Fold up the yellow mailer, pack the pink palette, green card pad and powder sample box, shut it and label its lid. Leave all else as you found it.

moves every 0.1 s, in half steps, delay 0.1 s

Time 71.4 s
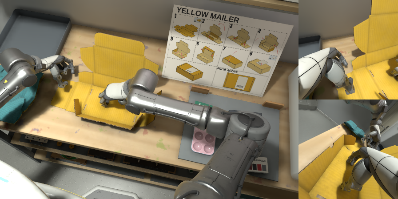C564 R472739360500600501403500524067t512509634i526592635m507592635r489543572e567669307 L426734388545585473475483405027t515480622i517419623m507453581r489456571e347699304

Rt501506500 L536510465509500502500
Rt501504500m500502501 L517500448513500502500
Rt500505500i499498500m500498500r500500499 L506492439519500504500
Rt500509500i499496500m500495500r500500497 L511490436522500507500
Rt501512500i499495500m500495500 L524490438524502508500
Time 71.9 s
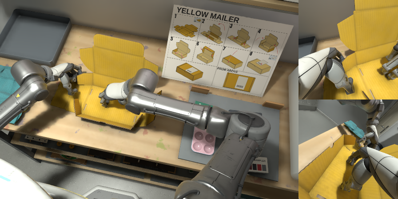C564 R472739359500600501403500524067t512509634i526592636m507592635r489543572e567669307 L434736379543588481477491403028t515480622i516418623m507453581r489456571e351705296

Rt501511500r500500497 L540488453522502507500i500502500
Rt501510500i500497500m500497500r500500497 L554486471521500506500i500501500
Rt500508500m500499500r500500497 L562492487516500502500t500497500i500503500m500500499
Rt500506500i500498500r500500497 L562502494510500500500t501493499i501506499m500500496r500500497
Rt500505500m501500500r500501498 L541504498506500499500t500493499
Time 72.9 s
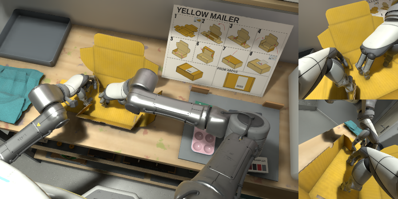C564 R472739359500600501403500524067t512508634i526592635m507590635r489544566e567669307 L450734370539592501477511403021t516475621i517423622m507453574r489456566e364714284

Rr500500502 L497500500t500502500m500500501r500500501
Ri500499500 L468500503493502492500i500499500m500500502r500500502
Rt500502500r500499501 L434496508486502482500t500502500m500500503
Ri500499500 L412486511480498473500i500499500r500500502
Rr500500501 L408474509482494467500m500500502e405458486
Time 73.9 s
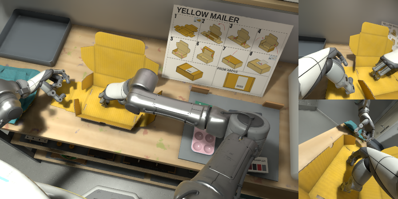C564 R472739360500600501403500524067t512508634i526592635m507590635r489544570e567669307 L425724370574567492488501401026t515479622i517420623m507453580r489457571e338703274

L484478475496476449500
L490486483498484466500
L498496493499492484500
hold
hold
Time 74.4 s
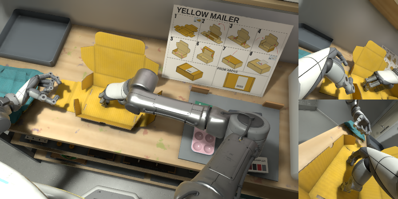C564 R472739359500600501403500524067t512508633i526592635m507590635r489544570e567669307 L421719366593537504505500400027t515479622i517420623m507453580r489457571e340705258

hold
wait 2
L504500498
hold
L501500498
hold
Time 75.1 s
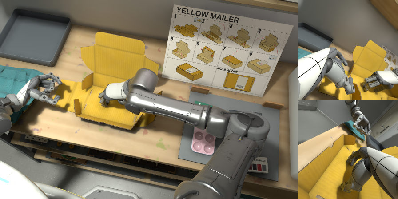C564 R472739359500600501403500524067t512508633i526592635m507590635r489544570e567669307 L422719366593537504505500400027t515479622i517420623m507453580r489457571e340705258

hold
Lt500501501i500497501
Lt498511507i500483502m499497511r500500505
Lt494529510i502463500m498474534r498492525
Lt493544501i505449490m499432538r496457547
Lt494547486i508462489m501415518r498419537
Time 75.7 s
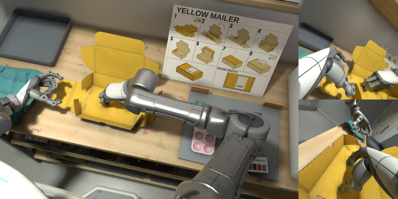C564 R472739359500600501403500524067t512508633i526592635m507590635r489544570e567669307 L422719366593537504505500400089t509508632i519381623m505424617r488446602e340705258

Li506477488m502435496r501418510
Li503491494r502449491
Lm500490495r502481491
Lr501490494
Li503504506m499505508r496505507
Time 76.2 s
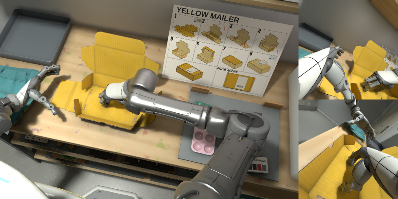C564 R472739359500600501403500524067t512508633i526592635m507590635r489544570e567669307 L422719366593537504505500400104t506538617i525358612m506358613r489361611e340705258

Li503498501m498505508r494504506
Lt500501499i503496499m499505508r495502504
Li501492495m499501505r498495499
Li501494495m500499502r499495499
Li501494495m500496500r499495498
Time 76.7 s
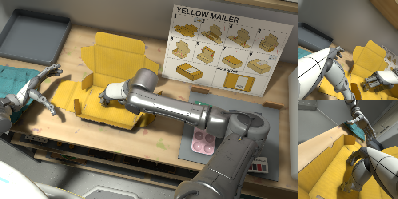C564 R472739359500600501403500524067t512508633i526592635m507590635r489544570e567669307 L422719366593537504505500400104t506538616i528351610m505362623r483360616e340705258

Li500495495m500494499r499495498
Li500496497m500495499r500495497
Li500497498m500495499r500495497
Lm500495498r500495497
Lm500495499
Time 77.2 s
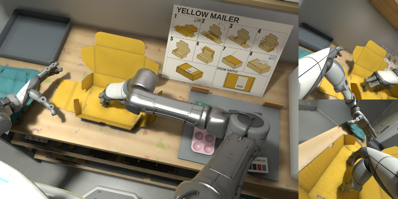C564 R472739359500600501403500524067t512508633i526592635m507590635r489544570e567669307 L422719366593537504505500400104t506538616i529345605m505354622r482353612e340705258

Lm500495498r499496498
Lm500495498r499496497
L503502502500504500500i500499498m500496498
L513510510500518500500m500497498r500497497
L520518517500530500500i500501500m500497498r500497498
L519524522500534500500i500501501m500497499r500498498
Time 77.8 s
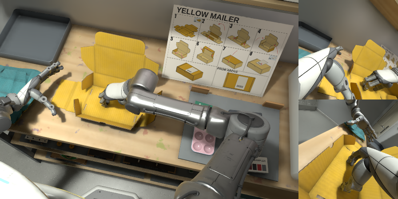C564 R472739359500600501403500524067t512508633i526592635m507590635r489544570e567669307 L423720366593537499499500400104t506538616i529344604m505346618r481346607e337702262

L518526523499534502500m500497499r500499499e457442618
L518524523500536503500m500497498
L522522521500536503500m500496497
L524520521500536500500m500496497
L528520516500534500500m500497498
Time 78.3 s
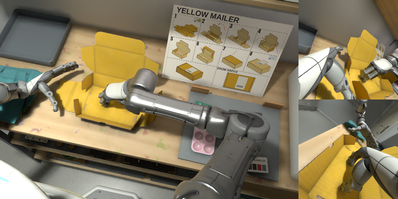C564 R472739360500600501403500524067t512508633i526592635m507590635r489544570e567669307 L428727371588538471469500405104t506538616i529345604m505341615r481344605e329692289

L536518509500526500500m500497497
L546520502500518503500m500497497
L555518494m500497497
L554516485
L536510475500496500500
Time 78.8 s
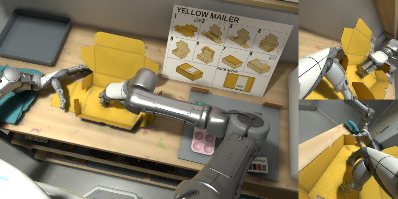C564 R472739360500600501403500524067t512508633i526592635m507590635r489544570e567669307 L438732372580538454450500413104t506538616i528345604m505335610r481344605e340696301

L515506466500494500500i502501501
L502502461500494500500
L500500463502490501500i503501502
L509500472502482501500i502503504e481500466
L518502479500474500500
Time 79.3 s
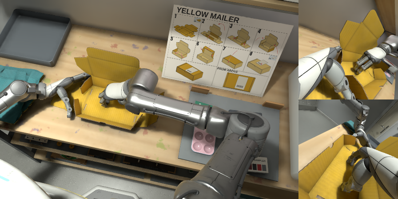C564 R472739360500600501403500524067t512508633i526592635m507590635r489544570e567669307 L442734364583538458455500411104t506538616i529344604m505334610r481344605e338698294

L527502480500470500500
L530498483501472498500i498501501
L521496488501482498500i496500499
Li496498497
L511500498i498497496
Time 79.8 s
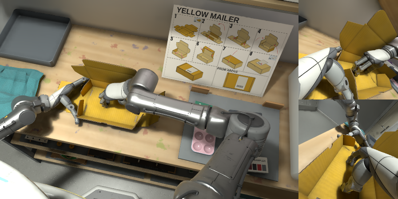C564 R472739359500600501403500524067t511506633i527589635m507589635r489544570e567669307 L446733361590538477475500403104t506538616i528346606m505334610r481344605e339702281

Li500498497
Li504500500
Li506502502
Li507504505
L507500498500492500500i507504505
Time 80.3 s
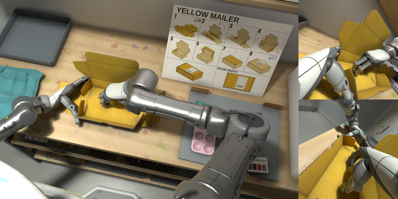C564 R472739359500600501403500523067t511505633i527589635m507589634r489544570e567669307 L447733361590538477475500403104t506538616i529344602m505334610r481344605e339702281

L504500495500488500500i507504505
L502498494503486500500i504504505
L502498494503484500500i500502503
L504498495i496500500
hold
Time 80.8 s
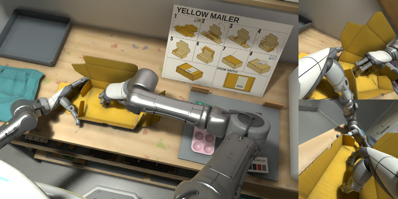C564 R472739359500600501403499523068t511505633i527589635m507589634r489544570e567669307 L446733361591537484483500401104t506538616i532347608m505334610r481344605e343706273

Li494496495
Li494496495
Lt500496504i495496495m501509509
Li502496495m501511510
Lt501489508i505496495m501511510
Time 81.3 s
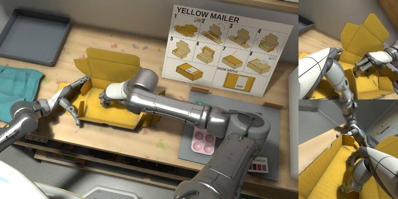C564 R472739359500600501403499523068t511505633i527589635m507589634r489544570e568669307 L445733361591537485483501401104t506537618i524345605m505340615r481344605e343706273

Lt502480512i505497495m501512509
Lt502480512i502499498m500512509
Lt503475512m501512508
Lt504470511i501497497m501513508
Lt505467508m501513507
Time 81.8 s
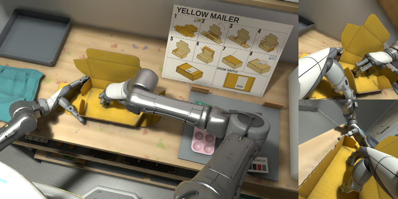C564 R472739359500600501403499523068t511505633i527589635m507589634r489544570e567669307 L445733361591538485483501401104t507522629i529345605m506351624r481344605e343706273

Lt505467506i500498498m500513507
Li499503503m499513507
Lt503479501m498513506
hold
hold
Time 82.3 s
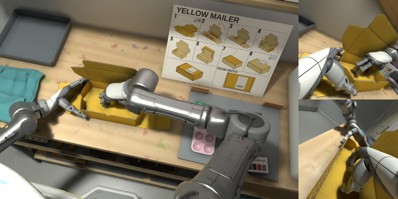C564 R472739359500600501403499523068t511504633i527589635m507589635r489544570e568669307 L445733360591538485484501401104t510504634i528347608m507355626r481344605e343706272

Lt500501499i501496495m500499500
Lt500497503
Lm500501501
Li501496495m500503502
Lm499505502
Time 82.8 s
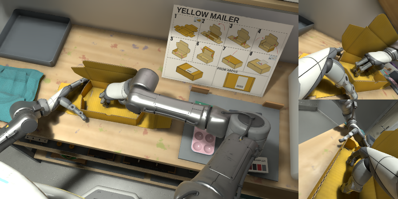C564 R472739360500600501403499523068t511505633i526588635m507589635r489544570e567669307 L446733361591538485484501401104t508512632i529345606m506353625r481344605e344707272

Li500497496m499506503
hold
hold
hold
L503502500500502500500
L503502500500506500500
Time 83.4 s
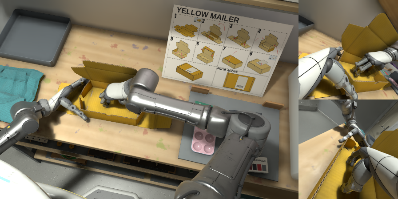C564 R472739360500600501403499523068t511505633i526588635m507589635r489544570e568669307 L446733361592538486484501401104t508512632i529343602m506354626r481344605e344707272

L503502500500510500500m501500500
L503500500500510500500m502500501e473476542
L502500501500510500500m503502502
L500500500500510500500i501498497m503504504
L503500500500508500500i501497496m503507506
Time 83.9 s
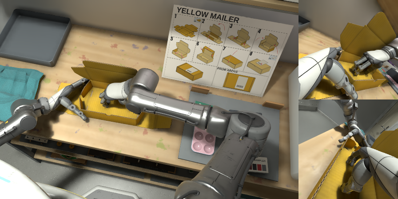C564 R472739360500600501403499523068t511505633i526588635m507589635r489544570e567669307 L446733360590538480478501403104t509511632i529343602m506351624r481344605e339703279

L503498500i502497495m503510507
L504498498
hold
Lt500499500i499498497m498502500
Lt500502500i499496495m497501500
Lt499504499m497501500
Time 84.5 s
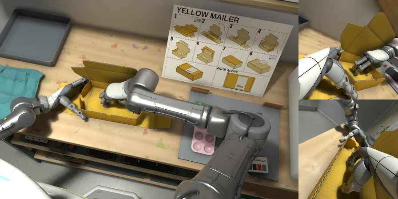C564 R472739360500600501403499523068t511505633i526588635m507589635r489544570e568669307 L446733361590538478475501403104t509511633i530342601m506352625r481344605e337701282

Lt499504499m498505503
Lt500500499i500504505m500508504
Lt501495501i500506507m503511506
hold
Li500504505m502502502
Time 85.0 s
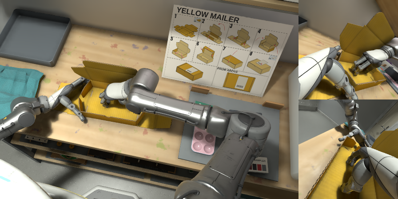C564 R472739360500600501403499523068t511505633i526588635m507589635r489544570e568669307 L446733360590538477475501403104t508515630i529344602m504354625r481344605e337700282

Li500502503m503503504
Lm504505505
Li501501502
Li501501502m504511507
Lm503512507
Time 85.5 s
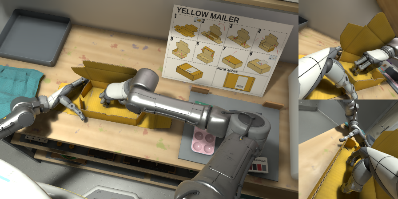C564 R472739360500600501403499523068t511505633i526588635m507589635r489544570e568669307 L446733360590537477475501403104t508513631i529345605m506352625r481344605e337700282

Li501501501m503506504
L505502496i502498497
Lm502504503
hold
Li500500499m501506504
Li499501501
hold
Lt500501500m499505502
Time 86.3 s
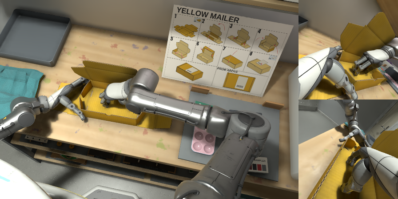C564 R472739360500600501403499523068t511505633i526588635m507589635r489544570e568669307 L446733360590538477475501403104t508513631i530345604m507352625r481344605e337700282

Lt500503500m499507505
hold
L504502498t499500500m500506504
Li499501501
hold
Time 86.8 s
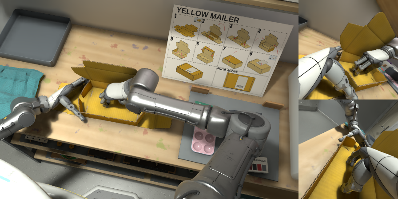C564 R472739360500600501403499523068t511505633i526588635m507589635r489544570e568669307 L446733361590538477475502403104t508517630i528346605m505353625r481344605e337701282

Lt500498501
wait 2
Li501499500
Lt500501500m500506504
hold
Li501498497
